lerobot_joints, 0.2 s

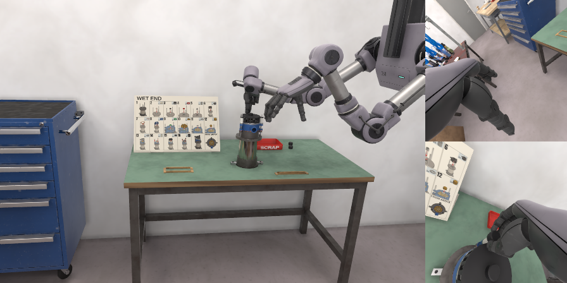R joints 46 3 57 -36 -109 92, 590 -408 286, -1 0 -100, -26 -96 0, 19, tips 16 31 124, 22 65 125, 5 65 125, -12 43 56, -28 40 51. L joints 39 3 105 3 -107 1, 590 285 412, 0 0 -100, -100 0 0, 96, tips 15 12 123, 26 -105 124, 5 -106 125, -16 -106 122, -40 -102 103. Torso joints 518. Base. Camera 900 1314 653, -7 -95 -30, -100 6 4
{"right_j1.pos": 45.7, "right_j2.pos": 3.3, "right_j3.pos": 57.4, "right_j4.pos": -35.9, "right_j5.pos": -108.8, "right_j6.pos": 92.5, "right_grip.pos": 20, "right_thumb_x.pos": 15.9, "right_thumb_y.pos": 30.6, "right_thumb_z.pos": 124.3, "right_index_x.pos": 22.1, "right_index_y.pos": 65.5, "right_index_z.pos": 124.9, "right_middle_x.pos": 5.0, "right_middle_y.pos": 64.6, "right_middle_z.pos": 125.3, "right_ring_x.pos": -11.8, "right_ring_y.pos": 43.0, "right_ring_z.pos": 55.8, "right_little_x.pos": -27.8, "right_little_y.pos": 40.4, "right_little_z.pos": 50.8, "left_j1.pos": 39.2, "left_j2.pos": 2.9, "left_j3.pos": 105.3, "left_j4.pos": 3.0, "left_j5.pos": -107.5, "left_j6.pos": 0.8, "left_grip.pos": 100, "left_thumb_x.pos": 15.0, "left_thumb_y.pos": 12.0, "left_thumb_z.pos": 123.1, "left_index_x.pos": 25.9, "left_index_y.pos": -105.5, "left_index_z.pos": 124.4, "left_middle_x.pos": 5.0, "left_middle_y.pos": -106.2, "left_middle_z.pos": 125.3, "left_ring_x.pos": -16.1, "left_ring_y.pos": -106.3, "left_ring_z.pos": 121.7, "left_little_x.pos": -39.7, "left_little_y.pos": -102.0, "left_little_z.pos": 103.2, "t1.pos": 518.1, "forward.pos": 0.0, "left.pos": 0.0, "turn_left.pos": 0.0}

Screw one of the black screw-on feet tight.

{"right_j1.pos": 45.5, "right_j2.pos": 3.3, "right_j3.pos": 57.7, "right_j4.pos": -35.9, "right_j5.pos": -108.6, "right_j6.pos": 91.9, "right_grip.pos": 5, "right_thumb_x.pos": 15.9, "right_thumb_y.pos": 32.6, "right_thumb_z.pos": 124.3, "right_index_x.pos": 22.1, "right_index_y.pos": 64.5, "right_index_z.pos": 124.9, "right_middle_x.pos": 5.0, "right_middle_y.pos": 62.6, "right_middle_z.pos": 125.3, "right_ring_x.pos": -11.7, "right_ring_y.pos": 43.2, "right_ring_z.pos": 55.8, "right_little_x.pos": -27.6, "right_little_y.pos": 40.7, "right_little_z.pos": 50.9, "left_j1.pos": 39.1, "left_j2.pos": 2.9, "left_j3.pos": 105.4, "left_j4.pos": 3.0, "left_j5.pos": -107.5, "left_j6.pos": 0.8, "left_grip.pos": 100, "left_thumb_x.pos": 15.0, "left_thumb_y.pos": 12.0, "left_thumb_z.pos": 123.1, "left_index_x.pos": 25.9, "left_index_y.pos": -105.4, "left_index_z.pos": 124.4, "left_middle_x.pos": 5.0, "left_middle_y.pos": -106.2, "left_middle_z.pos": 125.3, "left_ring_x.pos": -16.1, "left_ring_y.pos": -106.3, "left_ring_z.pos": 121.7, "left_little_x.pos": -39.7, "left_little_y.pos": -102.0, "left_little_z.pos": 103.2, "t1.pos": 518.1, "forward.pos": 0.1, "left.pos": 0.0, "turn_left.pos": 0.0}
